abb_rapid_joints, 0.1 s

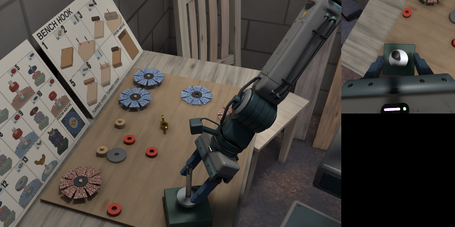R joints -44 29 18 112 -63 15 -114, 381 486 109, 35 40 -85, 75 -66 0, 68. Torso joints 528. Base. Camera 118 955 767, 43 -63 -65, -82 -57 1
MoveAbsJ [-44.0,29.4,18.1,112.4,-62.5,15.1,-113.8], vmax, fine, tool0;
g_MoveTo 67.9;
Set_torso [528.2];
Set_base [0.0,0.0,0.0];

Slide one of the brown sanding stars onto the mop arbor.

MoveAbsJ [-35.9,24.9,28.1,112.4,-53.2,20.8,-124.0], vmax, fine, tool0;
